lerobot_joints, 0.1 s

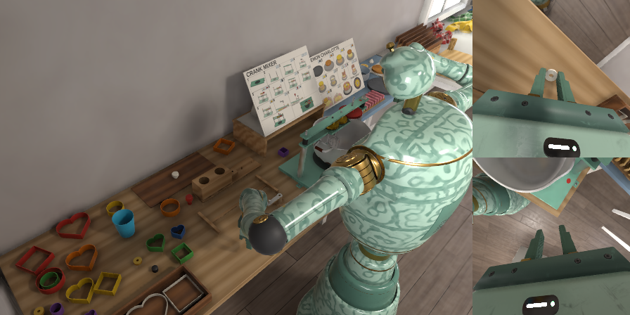R joints 109 103 -84 136 -126 133 -60, 256 -420 1118, 0 2 -100, 70 -71 -1, 31. L joints 58 91 -90 128 -134 72 -131, 270 407 880, 0 0 -100, -44 90 0, 22. Torso joints 372. Base. Camera -286 975 1943, 57 -51 -65, -67 -75 0
{"right_j1.pos": 108.9, "right_j2.pos": 103.2, "right_j3.pos": -84.1, "right_j4.pos": 135.5, "right_j5.pos": -126.4, "right_j6.pos": 133.0, "right_j7.pos": -59.9, "right_grip.pos": 28, "left_j1.pos": 58.2, "left_j2.pos": 91.2, "left_j3.pos": -89.9, "left_j4.pos": 127.8, "left_j5.pos": -134.5, "left_j6.pos": 72.0, "left_j7.pos": -131.0, "left_grip.pos": 20, "t1.pos": 371.6, "forward.pos": 0.0, "left.pos": 0.0, "turn_left.pos": 0.0}

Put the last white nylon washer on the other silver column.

{"right_j1.pos": 108.9, "right_j2.pos": 103.3, "right_j3.pos": -84.1, "right_j4.pos": 135.5, "right_j5.pos": -126.4, "right_j6.pos": 133.0, "right_j7.pos": -59.9, "right_grip.pos": 28, "left_j1.pos": 61.1, "left_j2.pos": 86.4, "left_j3.pos": -85.9, "left_j4.pos": 132.4, "left_j5.pos": -137.0, "left_j6.pos": 83.1, "left_j7.pos": -127.4, "left_grip.pos": 0, "t1.pos": 371.5, "forward.pos": 0.0, "left.pos": 0.2, "turn_left.pos": 0.0}
